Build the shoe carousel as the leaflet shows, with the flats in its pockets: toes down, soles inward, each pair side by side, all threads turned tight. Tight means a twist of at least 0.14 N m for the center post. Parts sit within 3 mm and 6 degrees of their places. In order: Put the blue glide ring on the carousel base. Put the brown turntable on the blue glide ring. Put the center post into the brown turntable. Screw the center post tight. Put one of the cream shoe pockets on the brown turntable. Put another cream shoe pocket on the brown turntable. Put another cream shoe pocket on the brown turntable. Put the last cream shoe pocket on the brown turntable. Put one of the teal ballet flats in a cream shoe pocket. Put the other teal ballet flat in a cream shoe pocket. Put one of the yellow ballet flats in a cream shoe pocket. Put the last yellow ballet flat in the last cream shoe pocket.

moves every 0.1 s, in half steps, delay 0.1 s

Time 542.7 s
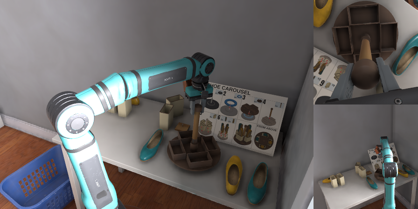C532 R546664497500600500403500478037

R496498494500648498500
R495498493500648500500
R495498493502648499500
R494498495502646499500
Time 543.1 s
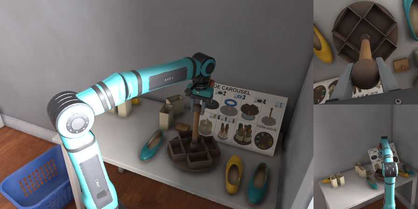C532 R547664496500600500418500558037

R494498495500646500500
R491498495500646500500
R493498496500646500500
R492498497500646500500
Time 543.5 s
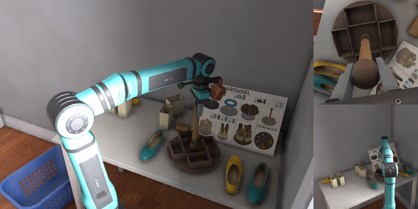C532 R547664496501600500488500599037

R492498497500646500500
R493498498501646502500
R492498498501646502500
R493498498501646502500
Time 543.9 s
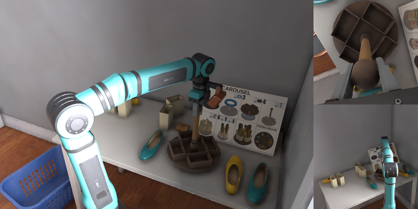C532 R547664496501600500565500576037

R493498500502646501500
R494498499502646501500
R494498501502648500500
R496498500500648500500
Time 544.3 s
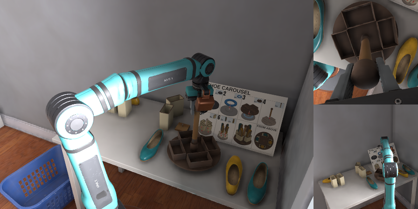C532 R546664496500600500600500503037

R496498501500622500500
R496498500500576500500
R497498499500534500500
hold
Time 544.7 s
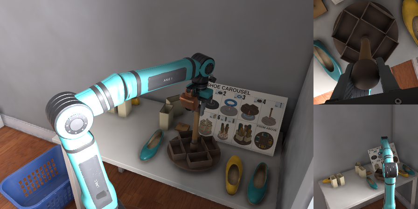C532 R546664496500600500578500437037

hold
hold
R497498500500454500511
R497498500500408500500
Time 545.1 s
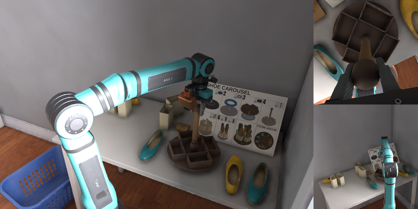C532 R546664496500600500575500433037

R497498500500370500500
R499498498500358500500
R499496498500354500500
R498498498500354500500
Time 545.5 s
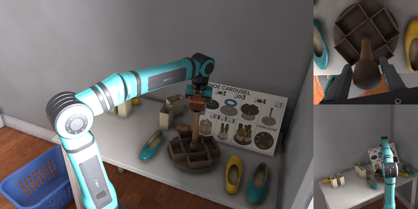C532 R546664496500600500599500487048

R498498498500354500500
R497498497501354498500
R499498497501354498500
R497496497501354498500
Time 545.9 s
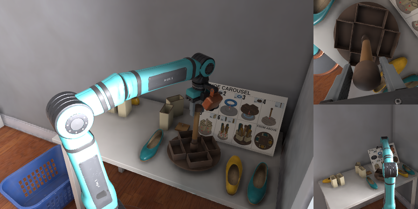C532 R546664496500600500576500565048

R499498498500354500500
R497498499500354500500
R498498499500354500500
R498498498500354500500
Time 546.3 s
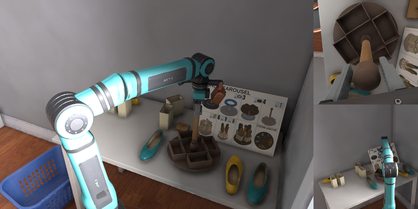C532 R546664496500600500503500600048

R498496498500354498500
R499498497501356498500
R498498499500356500500
R499498499500356500500
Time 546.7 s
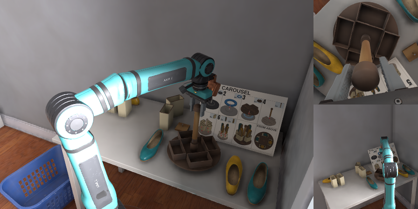C532 R546664496501600500428500569048

R499498498500354500500
R499498498500354500500
R498498498500354500500
R498498498500354500500
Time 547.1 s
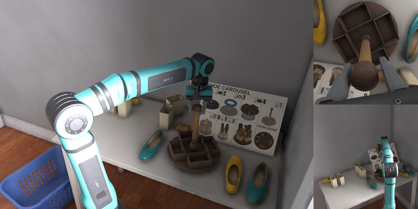C532 R546664496501600500400501493048

R499498498500354500500
R499496497500354500500
R498498499498354499500
R499498498497354500500
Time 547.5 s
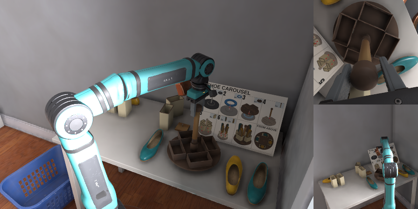C532 R546664496501600501438501422048

R497498499498354501500
R498498499498362500500
R498498498500402500500
R498498498500446500500
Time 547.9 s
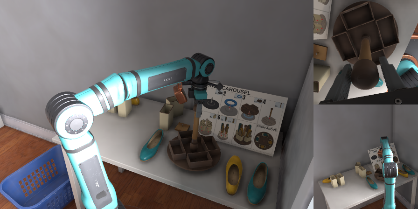C532 R546664496500600500516500401048

hold
hold
hold
hold
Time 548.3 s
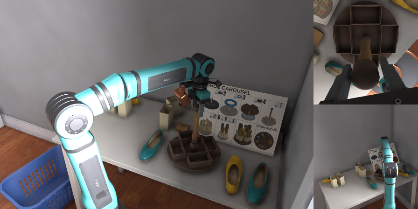C532 R546664496500600500539500408048

R498498499500500500476
hold
hold
hold
R499498497500526500500
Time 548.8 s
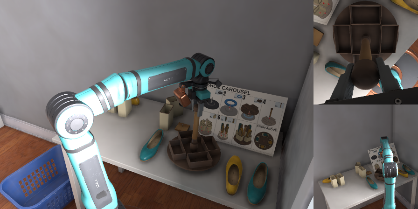C532 R546664496500600500539500408037

R499498497500570500500
R499498497500612500500
R499498498500636500500
R498498498500644500500
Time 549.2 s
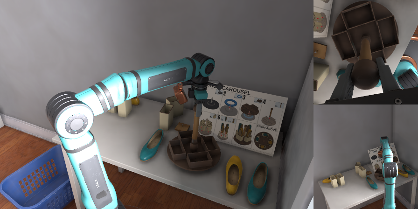C532 R546664496500600500500500400037

R498498496500646500500
R499498496500646500500
R498498497500646500500
R499498496500646500500
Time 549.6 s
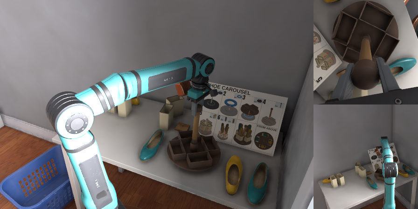C532 R546664496500600500426500433037

R496498495500646500500
R496498494500646500500
R497498495500646500500
R496498494500646500500
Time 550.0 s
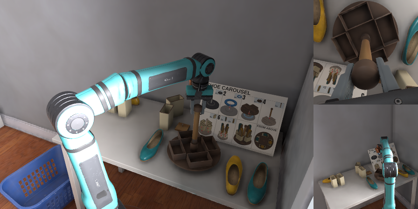C532 R546664496500600500400500509037

R495498495500646500500
R495498493500646500500
R494498495500646500500
R494498495500646500500
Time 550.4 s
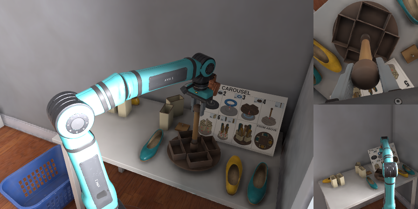C532 R547664496500600500440500580037

R493498496500646500500
R493498495500648500500
R492498497500648500500
R494498497500646500500
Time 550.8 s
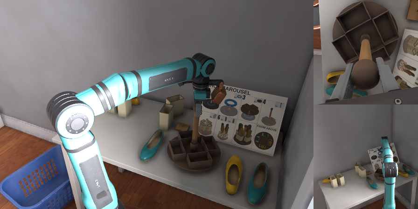C532 R547664496500600500519500598037

R493498498500646500500
R494498497500646500500
R493498498500646500500
R494498498500646500500
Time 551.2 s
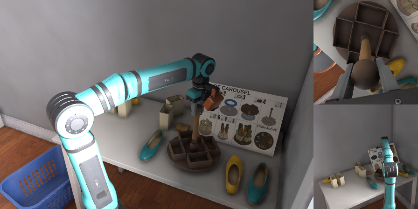C532 R547664496500600500585500552037

R494498499500646500500
R496498499500646500500
R496498500500646500500
R496498501500622500500
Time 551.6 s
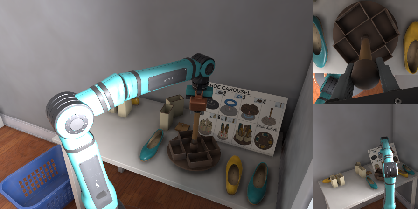C532 R546664496500600500596500472037

R496498500500578500500
R497498499
hold
hold
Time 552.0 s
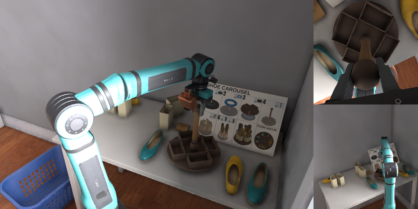C532 R546664496500600500574500433037

hold
R497498500500452500511
R497498500500406500500
R499498498500368500500
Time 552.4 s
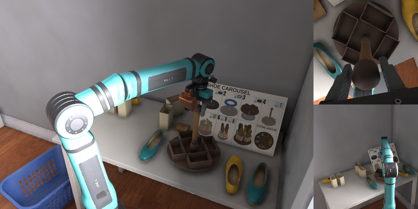C532 R546664496500600500581500442048

R498496497500358500500
R499496496500354500500
R498498498500354500500
R498498498500354498500
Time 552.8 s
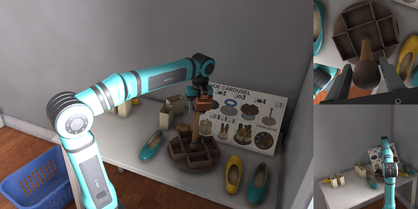C532 R546664496500600500598500518048

R498498499501354498500
R496498498501354498500
R498498499500354500500
R499498498500354500500
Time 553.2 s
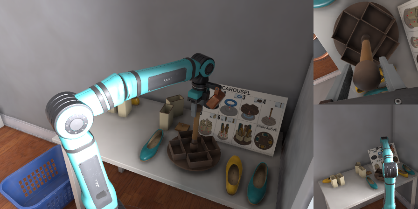C532 R546664496500600500552500585048

R499498498500354500500
R498498499500354500500
R498498498500356500500
R498498498500356500500
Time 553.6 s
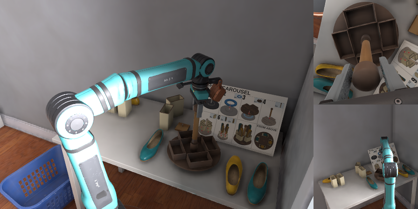C532 R546664496500600500472500596048

R499498497500356500500
R498498499500354500500
R497496497500354500500
R499496498500354500500
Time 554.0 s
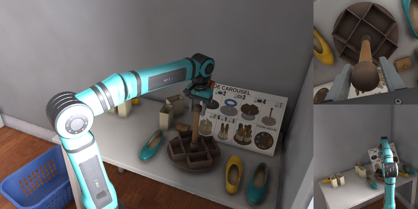C532 R546665496500600500410500544048

R499498496500354500500
R498498498500354500500
R498498498500354500500
R498498499500354500500
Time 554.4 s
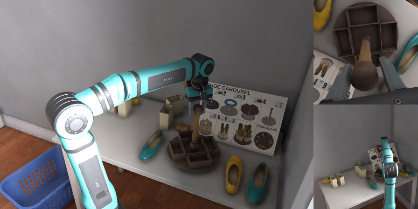C532 R546664496501600500407501463048

R498498499500354500500
R498498499499354502500
R499498498498354501500
R499498498498356501500
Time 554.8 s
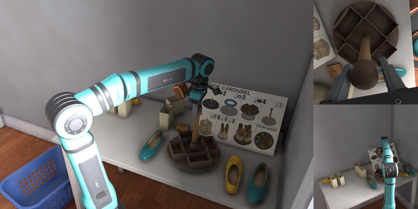C532 R546664496501600500465500406048

R500498498500362500500
R498498498500402500500
R498498498500446500500
hold
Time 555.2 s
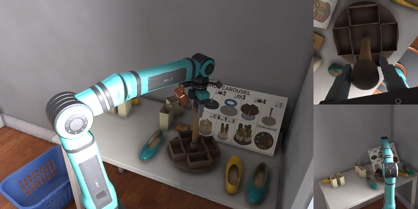C532 R546664496500600500535500406048

hold
hold
hold
R498496499500500500476
hold
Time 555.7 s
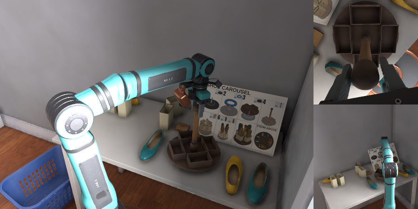C532 R546665496500600500538500408048

hold
hold
R499498497500524500500
R499498497500568500500
